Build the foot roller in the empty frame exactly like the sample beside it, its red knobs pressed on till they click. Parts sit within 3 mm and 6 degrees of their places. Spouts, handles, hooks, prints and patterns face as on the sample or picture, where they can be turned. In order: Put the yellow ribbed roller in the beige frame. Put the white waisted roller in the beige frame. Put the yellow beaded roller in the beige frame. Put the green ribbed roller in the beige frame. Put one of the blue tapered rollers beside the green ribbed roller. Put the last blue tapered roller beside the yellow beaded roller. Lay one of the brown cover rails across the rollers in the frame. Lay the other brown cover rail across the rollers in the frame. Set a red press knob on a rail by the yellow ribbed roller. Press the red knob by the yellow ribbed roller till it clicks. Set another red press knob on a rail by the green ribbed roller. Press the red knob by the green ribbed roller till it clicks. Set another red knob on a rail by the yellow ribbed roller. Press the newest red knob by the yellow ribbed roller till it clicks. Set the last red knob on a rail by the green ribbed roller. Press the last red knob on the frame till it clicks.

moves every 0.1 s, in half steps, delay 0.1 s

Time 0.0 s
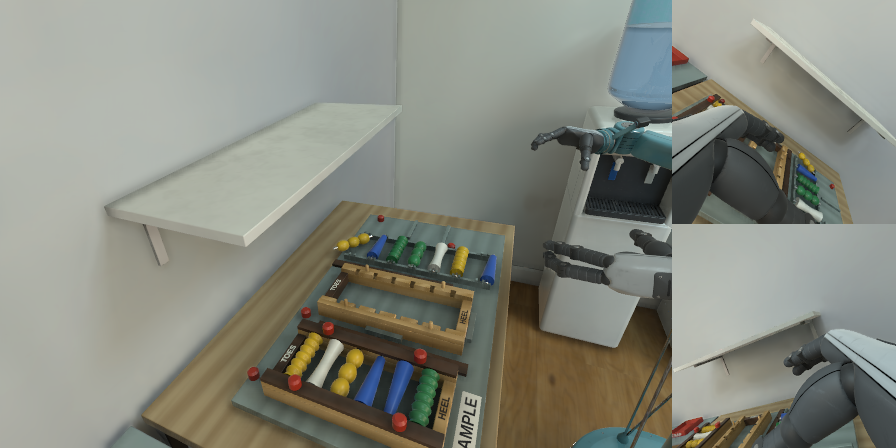C530 R633583466434527430425465557096t515488623i521606624m504606625e722586428 L587574359501521598599487502096t515512623i521394624m504394625e665580267

hold
B504501500
B514505499
B527509498
B540513497
B549517496
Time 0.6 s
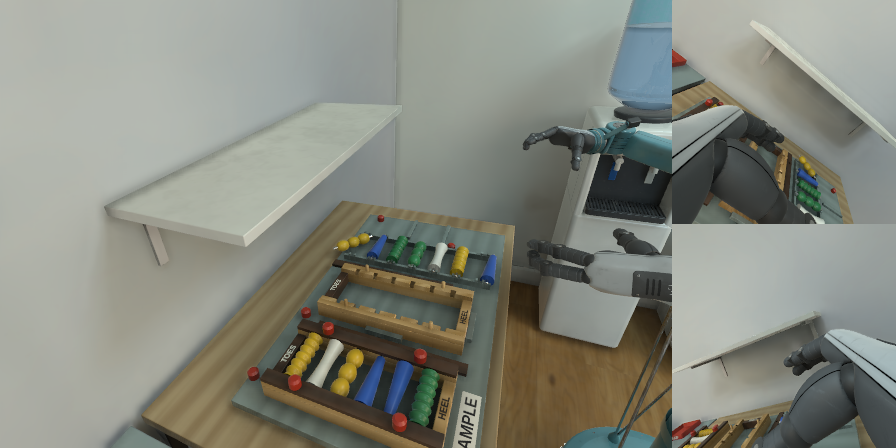C530 R625583467434527430426465557096t515488623i521606624m504606625e716586429 L579574360501521598599487502096t515512623i521394624m504394625e659580268

B555519495
B557519496
B555518496
B549516496
B540514497
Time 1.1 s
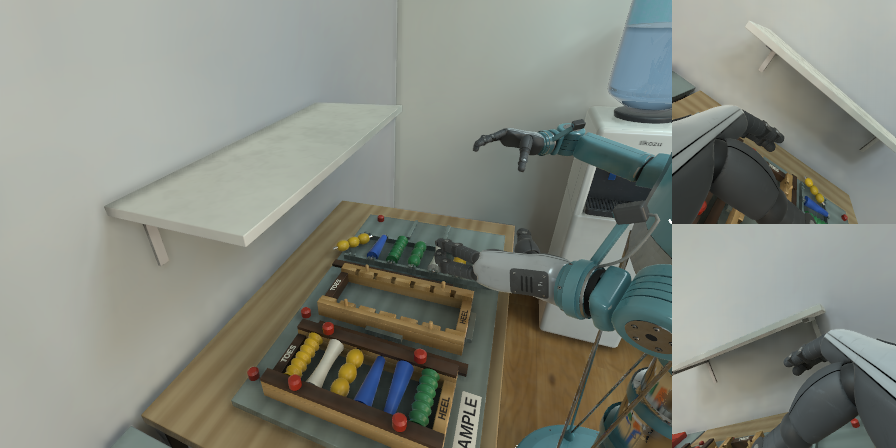C530 R598583470433527431426465558096t515488623i521606624m504606625e687586431 L549575364503521598599486500096t515512623i521394624m504394625e626580271

B529510498
B516505499
hold
hold
hold
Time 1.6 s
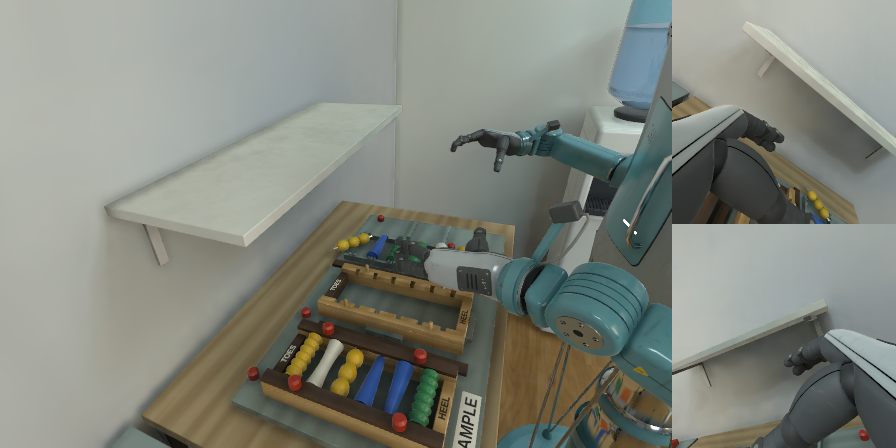C530 R584583472432527432427465559096t515488623i521606624m504606625e672586432 L535575366504521598599486499096t515512623i521394624m504394625e611580273

hold
hold
hold
hold
R500504500 L500504500
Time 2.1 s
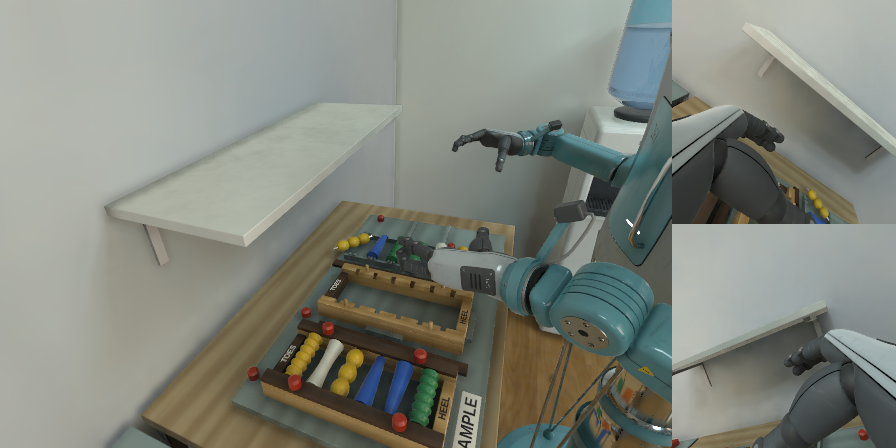C530 R585583472432527432427465559096t515488623i521606624m504606625e673586432 L536574366503521598599487499096t515512623i521394624m504394625e612580273

R500514500e503512501 L498514501e503514503
R500528500e503528503 L500530500e504530505
R500544500e503540501 L500544500e504542505
R498552501e500544500 L500552500e503542503
R498554501e498544501 L500554500e503542501
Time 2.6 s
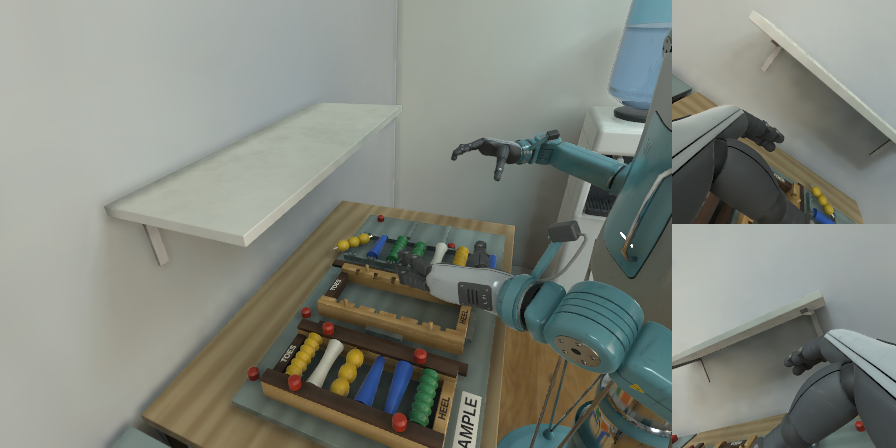C530 R585589472432527432427465559096t515488623i521606624m504606625e673591432 L536581366503521598599486499096t515512623i521394624m504394625e612586273

R500550500e500542500 L500550500e503542501
R500546500e500542500 L500546500499500498500e501540502
R500540500e500540500 L500540500e501540502
R500542500e499540498 L500542500e503538501
R500542500e499540498 L500542500e503538501
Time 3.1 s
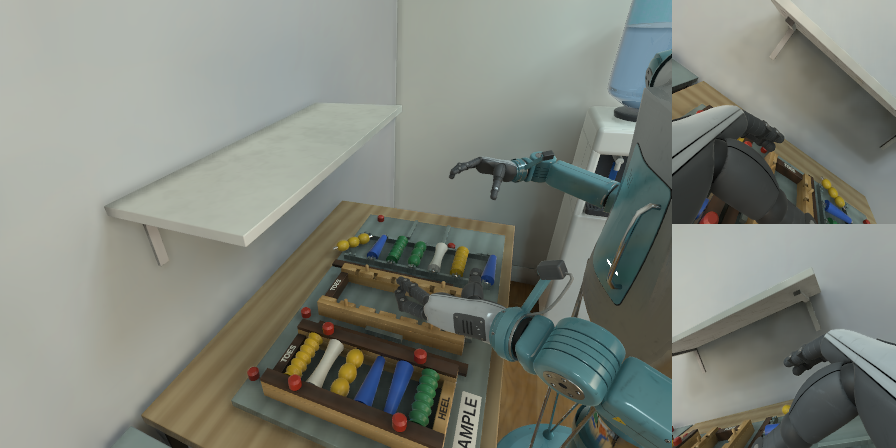C530 R584603472432527432427465559096t515488623i521606624m504606625e673603432 L535595366504521598599486499096t515512623i521394624m504394625e613596274

R500538500e500540500 L500538500e503538501
R500528500e503538501 L500528500501500502500e501538504
R502514499e503528501 L500516500e501530504
L500504500
hold
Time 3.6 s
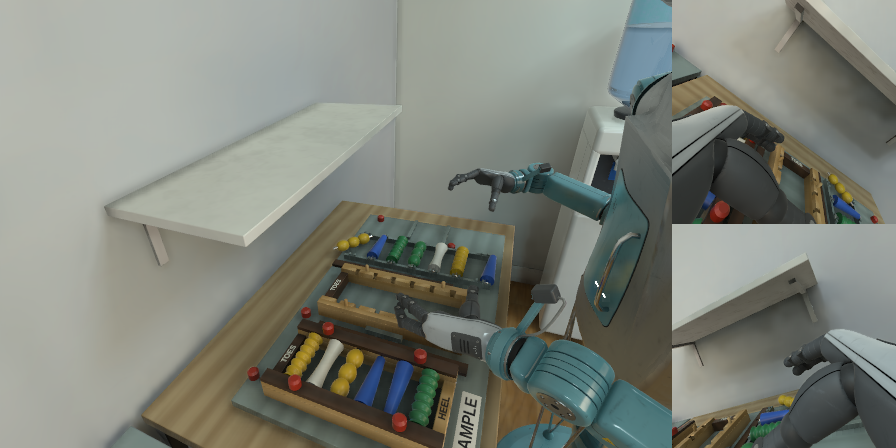C530 R585610472432527432427465559096t515488623i521606624m504606625e673613432 L535602366503521598599486499096t515512623i521394624m504394625e613606275

hold
hold
R498502501
R497502499502500499500t500506501i500494501m500494500 L496502499497504503500
R498502494505500496500t500511501i500489501m500488500 L489504498492508507500
